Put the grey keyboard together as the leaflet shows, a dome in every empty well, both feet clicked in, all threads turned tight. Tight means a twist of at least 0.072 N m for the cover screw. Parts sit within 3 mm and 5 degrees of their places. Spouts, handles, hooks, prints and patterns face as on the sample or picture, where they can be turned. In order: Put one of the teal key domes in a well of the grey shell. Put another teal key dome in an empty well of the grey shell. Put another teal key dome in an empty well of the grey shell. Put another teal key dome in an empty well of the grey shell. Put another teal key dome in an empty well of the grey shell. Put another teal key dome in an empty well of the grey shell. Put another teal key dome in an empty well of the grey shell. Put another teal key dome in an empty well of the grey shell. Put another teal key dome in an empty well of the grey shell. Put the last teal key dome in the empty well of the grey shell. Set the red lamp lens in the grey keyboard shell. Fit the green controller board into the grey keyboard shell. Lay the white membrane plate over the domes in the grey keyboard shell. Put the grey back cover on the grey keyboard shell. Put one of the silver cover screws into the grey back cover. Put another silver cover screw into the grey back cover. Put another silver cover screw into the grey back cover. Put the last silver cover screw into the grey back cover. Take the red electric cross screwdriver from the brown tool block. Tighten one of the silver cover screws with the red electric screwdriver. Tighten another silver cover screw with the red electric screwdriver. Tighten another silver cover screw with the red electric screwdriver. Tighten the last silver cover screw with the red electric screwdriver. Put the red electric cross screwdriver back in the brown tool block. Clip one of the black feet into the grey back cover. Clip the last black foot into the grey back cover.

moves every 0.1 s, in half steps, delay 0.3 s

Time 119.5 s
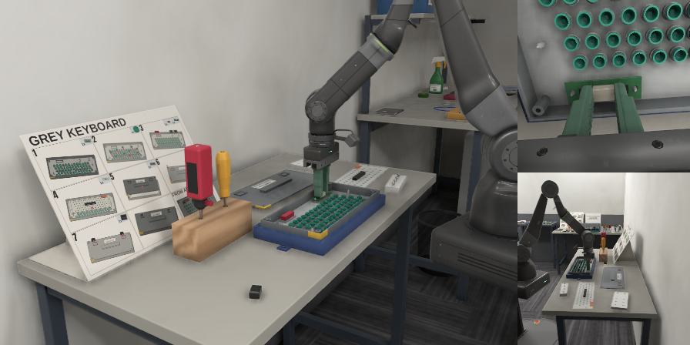C516 R540605547500600500444500417023e588473518

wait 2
R502490500
R504480504500504500500
R516474526500516502500
R533476550500532500500
R547482571500546500500
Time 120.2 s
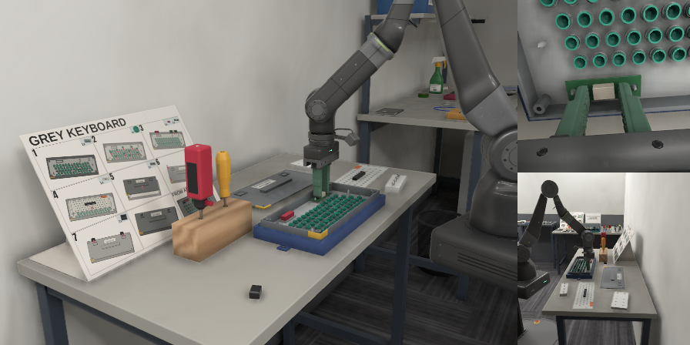C516 R540604547500600500444500417030e588472518

R551488581500554500500
R553494583500556500500
R551496579500558500500
R549498577500558500500
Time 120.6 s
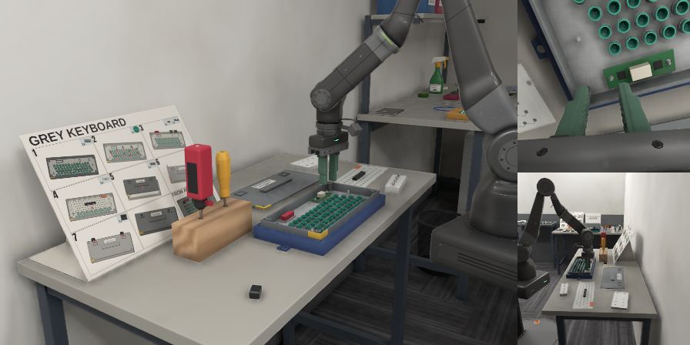C516 R547600558500600500425500434030e594470522

R547498575502558500500
R547500575502558498500
R549502575500558498500
R549506575500558500500
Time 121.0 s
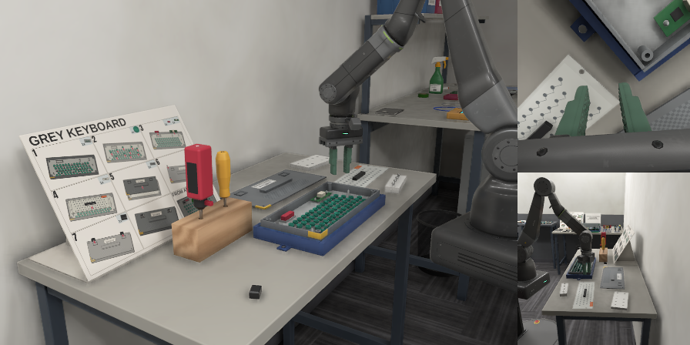C516 R557599575499600499404499472030e598470530

R549510575502556500500
R551518579502556500500
R549528577500554500500
R537536558500544500500
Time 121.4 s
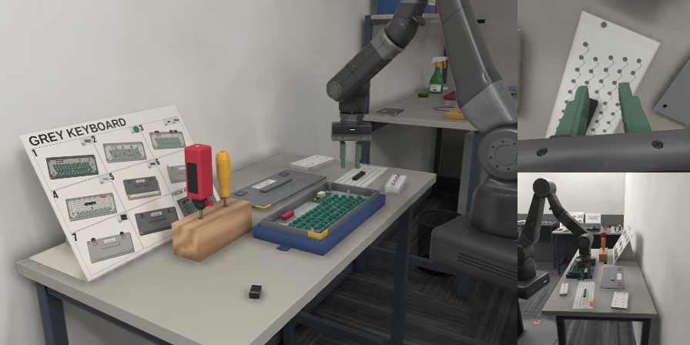C516 R567600592500600499401500515030e601472539

R522538532502530500500
R508524512502516500500
hold
hold
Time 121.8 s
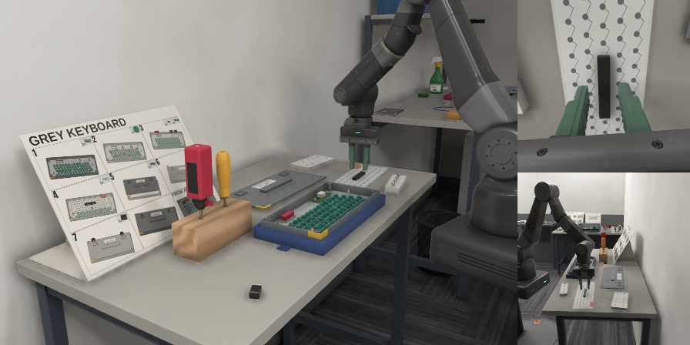C516 R576607606500600499412500548030e601476551

R502498498
hold
hold
R500500498
hold
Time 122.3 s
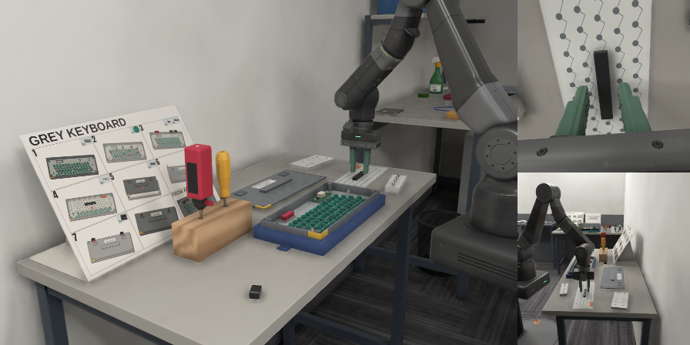C516 R577609607500600500415500552030e600478553

hold
R500498498
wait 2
R500506498
R500514498
R500516498
R502512498
R502506498
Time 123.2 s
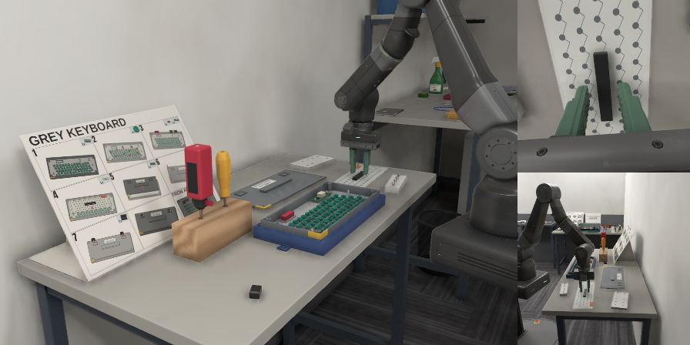C516 R576610607500600500415500552030e600478553

hold
hold
R500498500500500500470
hold
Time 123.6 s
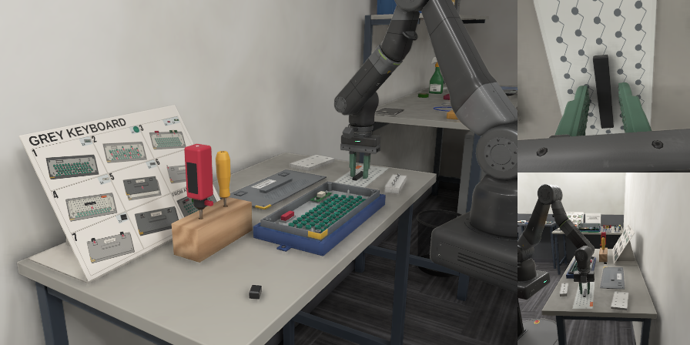C516 R576612607500600500415500552030e598480555

hold
hold
hold
hold
hold
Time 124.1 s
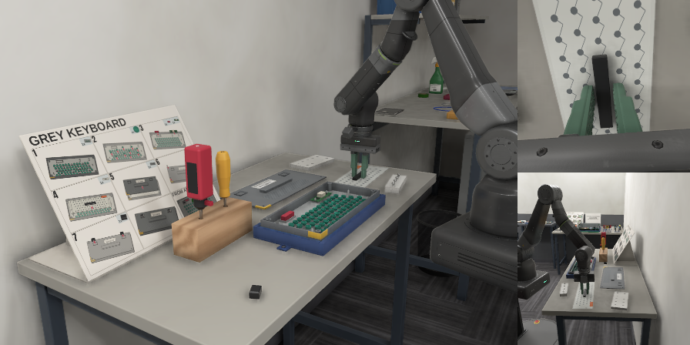C516 R576612607500600500415500552013e598480555

hold
R502490498
R500476496
R494454488
R484438472
R465440446
R451454421500502500500
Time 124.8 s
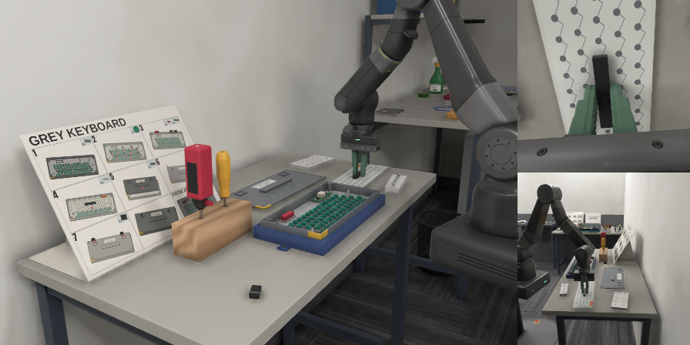C516 R576610607500600500415500552013e599479554

R443472407
R441486403
R441496401
R445498399500502500500
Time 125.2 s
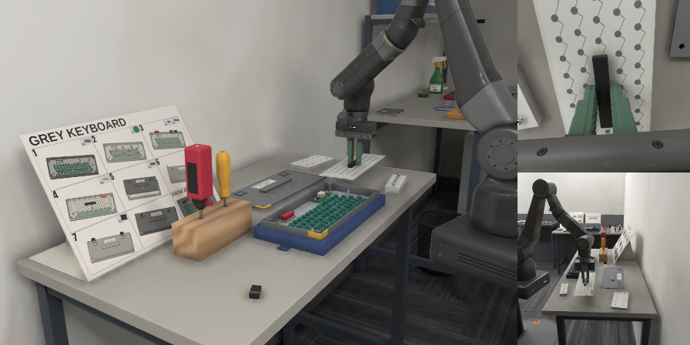C516 R569599596500600500415500552013e602472542

R453500395
R457498393498502502500
R463498390498502502500
R469500390
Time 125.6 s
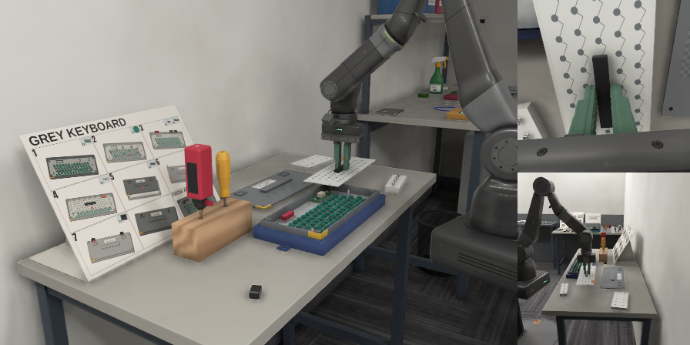C516 R557597575500600500415500553013e599470530

R475500388500502500500
R481498386
R483500384498502500500
R485502388
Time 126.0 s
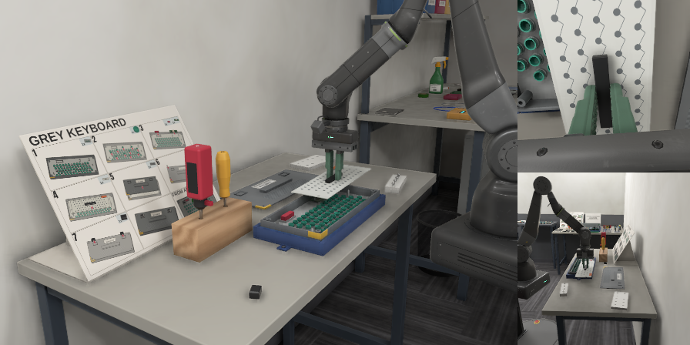C516 R548597552500600500416500554013e598468519

R487506408
R489508430
R496510462
R500510488
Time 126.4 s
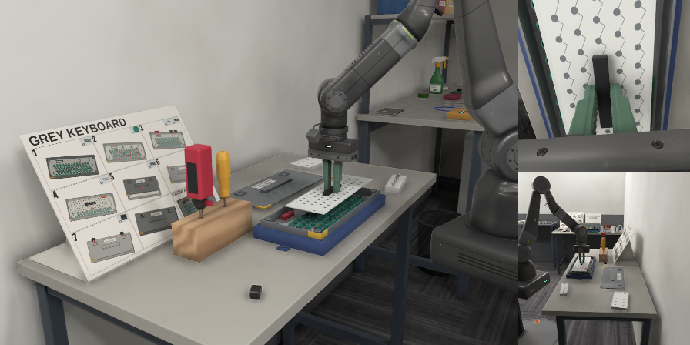C516 R544598528501600500417500555013e598467508

R502508500
R502504502
hold
R502500502
